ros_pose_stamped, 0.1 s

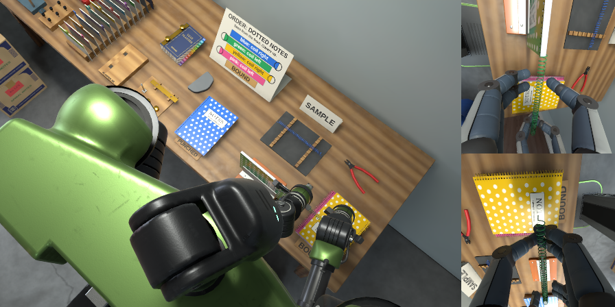R 376 -147 144, 0 1 -100, -100 2 0, 0, tips 0 0 142, 12 2 145, -12 2 144. L 371 -24 169, 25 1 -97, 97 -4 25, 26, tips 0 22 145, 12 -21 147, -12 -21 147. Base. Camera 33 -53 1336, 26 23 -94, 65 -76 -1
right_pose: {position: {x: 0.3756, y: -0.1474, z: 0.1438}, orientation: {x: -0.698, y: 0.716, z: 0.004, w: 0.003}}
right_gripper: {position: 0.0000}
right_thumb: {thumb_x: 0.0000, thumb_y: -0.0002, thumb_z: 0.1418}
right_index: {index_x: 0.0115, index_y: 0.0016, index_z: 0.1450}
right_middle: {middle_x: -0.0115, middle_y: 0.0022, middle_z: 0.1445}
left_pose: {position: {x: 0.3715, y: -0.0237, z: 0.1687}, orientation: {x: 0.714, y: 0.689, z: 0.096, w: 0.084}}
left_gripper: {position: 0.0256}
left_thumb: {thumb_x: 0.0000, thumb_y: 0.0219, thumb_z: 0.1451}
left_index: {index_x: 0.0115, index_y: -0.0209, index_z: 0.1466}
left_middle: {middle_x: -0.0115, middle_y: -0.0207, middle_z: 0.1467}
base: {forward: 0.0000, left: 0.0000, turn_left: 0.000}

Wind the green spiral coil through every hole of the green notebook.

right_pose: {position: {x: 0.3758, y: -0.1475, z: 0.1437}, orientation: {x: -0.698, y: 0.716, z: 0.004, w: 0.003}}
right_thumb: {thumb_x: 0.0000, thumb_y: 0.0159, thumb_z: 0.1317}
right_index: {index_x: 0.0115, index_y: -0.0128, index_z: 0.1377}
right_middle: {middle_x: -0.0115, middle_y: -0.0113, middle_z: 0.1374}
left_pose: {position: {x: 0.3701, y: -0.0237, z: 0.1674}, orientation: {x: 0.683, y: 0.656, z: 0.232, w: 0.223}}
left_gripper: {position: 0.0255}
left_thumb: {thumb_x: 0.0000, thumb_y: 0.0214, thumb_z: 0.1449}
left_index: {index_x: 0.0115, index_y: -0.0203, index_z: 0.1462}
left_middle: {middle_x: -0.0115, middle_y: -0.0209, middle_z: 0.1470}
base: {forward: -0.0001, left: 0.0001, turn_left: 0.000}
